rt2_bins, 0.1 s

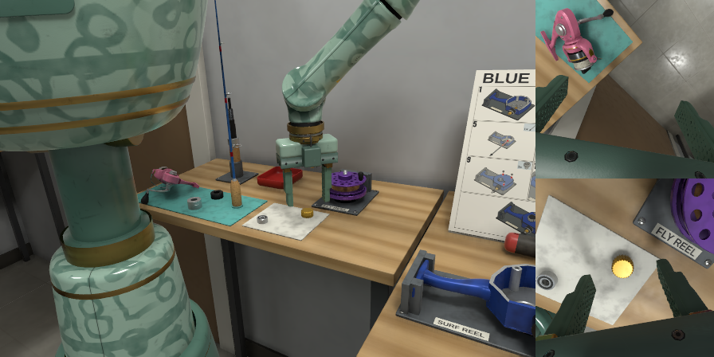R 210 -313 44, 0 1 -100, 16 -99 -1, 64. L 398 104 205, 0 0 -100, 0 100 0, 110. Base. Camera -516 -247 355, 94 1 -34, -1 -100 -7

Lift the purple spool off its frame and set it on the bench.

0 134 120 142 128 128 123 54 128 128 128 128 128 128 0 128 128 128
